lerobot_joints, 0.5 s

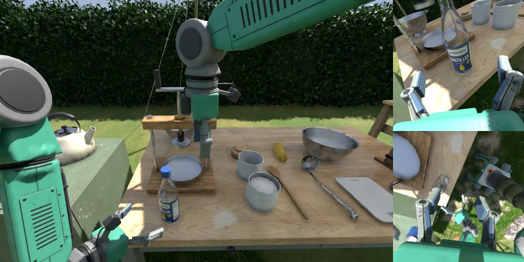R joints 143 0 50 86 -29 -71 133, 464 -11 356, -1 0 -100, -98 -20 1, 64. L joints 114 3 7 138 -29 90 -19, 434 151 123, 80 -52 -30, -55 -83 -1, 116. Torso joints 304. Base. Head 0 27. Camera 135 1 567, 89 0 -46, 0 -100 0
{"right_j1.pos": 142.7, "right_j2.pos": 0.1, "right_j3.pos": 49.8, "right_j4.pos": 86.2, "right_j5.pos": -29.4, "right_j6.pos": -70.5, "right_j7.pos": 132.5, "right_grip.pos": 55, "left_j1.pos": 114.4, "left_j2.pos": 2.5, "left_j3.pos": 6.5, "left_j4.pos": 138.4, "left_j5.pos": -28.5, "left_j6.pos": 89.9, "left_j7.pos": -18.9, "left_grip.pos": 100, "t1.pos": 303.8, "forward.pos": 0.0, "left.pos": 0.0, "turn_left.pos": 0.0, "pan.pos": -0.1, "tilt.pos": 27.2}

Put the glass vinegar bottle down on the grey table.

{"done": true}
